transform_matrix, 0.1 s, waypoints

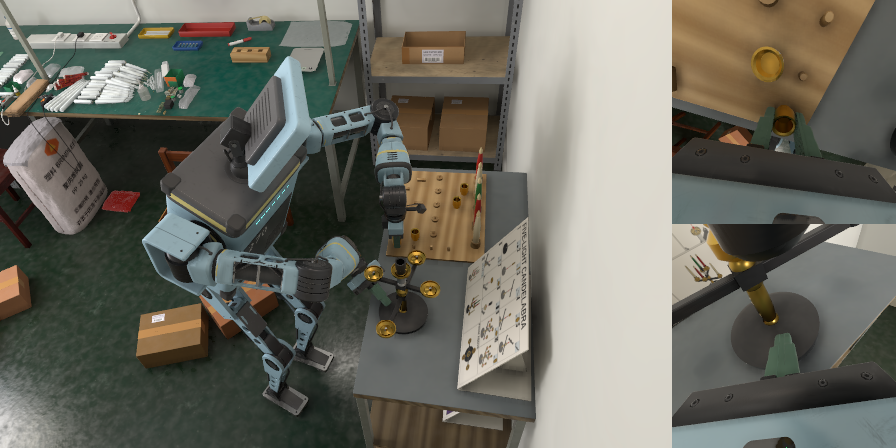R 463 49 32, 81 -24 -53, -29 -96 -1, 0. L 390 281 36, 0 0 -100, 42 -91 0, 27. Base. Camera 950 -772 1445, -41 54 -73, 86 49 -12
right matrix: 0.509 -0.287 0.811 0.463 -0.160 -0.958 -0.238 0.049 0.845 -0.009 -0.534 0.032; gripper: 0.000
left matrix: 0.906 0.424 -0.001 0.390 0.424 -0.906 0.000 0.281 -0.001 -0.001 -1.000 0.036; gripper: 0.027
base: 0.000 0.000 0.000

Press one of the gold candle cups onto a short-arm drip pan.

right matrix: 0.535 -0.287 0.794 0.464 -0.160 -0.958 -0.239 0.046 0.830 0.001 -0.558 0.021
left matrix: 0.907 0.421 -0.003 0.391 0.421 -0.907 0.003 0.281 -0.001 -0.004 -1.000 0.058; gripper: 0.015
